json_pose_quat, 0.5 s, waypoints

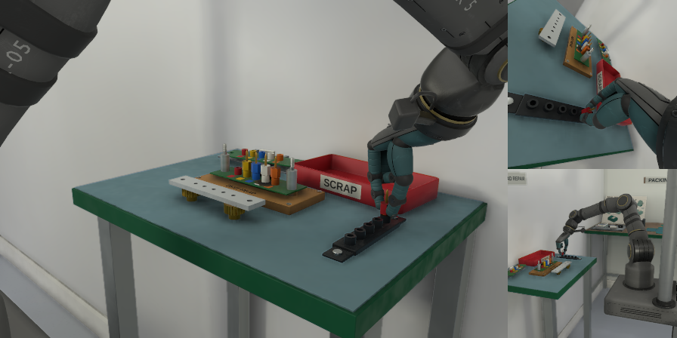R 500 -112 29, 1 3 -100, 50 86 3, 4, tips 13 27 105, 13 50 106, 5 38 53. Base. Camera 39 -319 206, 72 64 -27, 67 -74 0
{"arm": {"position": [0.500, -0.112, 0.029], "rotation": [0.001, 0.261, 0.965, 0.014], "gripper": 0.004, "thumb": [0.013, 0.027, 0.105], "index": [0.013, 0.050, 0.106], "middle": [0.005, 0.038, 0.053]}, "base": [0.000, 0.000, 0.000]}

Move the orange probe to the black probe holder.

{"arm": {"position": [0.494, -0.105, 0.069], "gripper": 0.012, "thumb": [0.013, 0.022, 0.105], "index": [0.013, 0.057, 0.106], "middle": [0.005, 0.037, 0.057]}}
